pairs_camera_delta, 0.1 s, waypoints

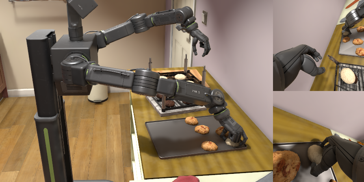R 392 210 1228, 1 92 40, 80 23 -55, 35, tips 13 6 95, 13 71 95, 6 37 57, -8 33 52, -17 33 46. L 307 -180 1458, 1 92 39, -87 -19 47, 25, tips 13 -20 104, 20 -58 105, 5 -59 105, -8 -33 53, -18 -33 48. Camera 1551, -1 -92 -39

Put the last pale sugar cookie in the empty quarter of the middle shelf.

R: position x=-8 y=-34 z=-3 rotation rx=-0.3 ry=-0.1 rz=+0.1 grip=-15 thumb thumb_x=+0 thumb_y=+5 thumb_z=+0 index index_x=+0 index_y=-4 index_z=-1 middle middle_x=+0 middle_y=+0 middle_z=-1 ring ring_x=+0 ring_y=+1 ring_z=-2 little little_x=+0 little_y=+0 little_z=-2 | L: position x=-29 y=-31 z=+57 rotation rx=+0.0 ry=-3.7 rz=-1.5 grip=+1 thumb thumb_x=-1 thumb_y=+0 thumb_z=+0 index index_x=+0 index_y=+0 index_z=+0 middle middle_x=+0 middle_y=-1 middle_z=+0 ring ring_x=+0 ring_y=+0 ring_z=+1 little little_x=+0 little_y=+0 little_z=+1
